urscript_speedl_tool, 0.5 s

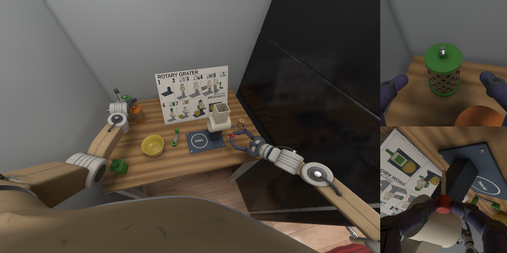R 214 538 322, -54 45 71, -52 48 -71, 13, tips 0 -15 145, 0 14 145. L -393 539 565, -34 53 78, 91 -1 41, 92, tips 0 55 146, 0 -54 147. Base. Camera 659, 0 82 58, 100 0 0

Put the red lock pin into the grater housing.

speedl(in_tool([-0.018, 0.085, 0.008, 0.29, -0.50, -1.13]), a=5) # right
rq_move(255) # right
set_thumb([0.000, 0.000, 0.000]) # right
set_index([0.000, 0.000, 0.000]) # right
speedl(in_tool([-0.001, -0.001, 0.000, 0.00, 0.00, 0.00]), a=5) # left
rq_move(69) # left
set_thumb([0.000, 0.000, 0.000]) # left
set_index([0.000, 0.000, 0.000]) # left
set_base([0.000, 0.000, 0.000])
